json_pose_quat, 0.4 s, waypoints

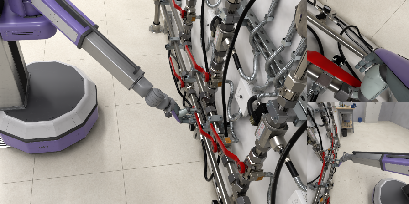R 759 -482 484, 100 -9 0, 0 1 -100, 43, tips 14 21 121, 21 80 123, 4 80 123, -12 80 119, -27 82 106. Camera 356 -1398 1634, 14 66 -74, 99 -16 5
{"arm": {"position": [0.759, -0.482, 0.484], "rotation": [0.478, -0.476, 0.524, -0.520], "gripper": 0.043, "thumb": [0.014, 0.021, 0.121], "index": [0.021, 0.080, 0.123], "middle": [0.004, 0.080, 0.123], "ring": [-0.012, 0.080, 0.119], "little": [-0.027, 0.082, 0.106]}}

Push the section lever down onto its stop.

{"arm": {"position": [0.752, -0.482, 0.497], "rotation": [0.477, -0.477, 0.521, -0.523], "gripper": 0.041, "thumb": [0.015, 0.023, 0.121], "little": [-0.027, 0.082, 0.107]}}
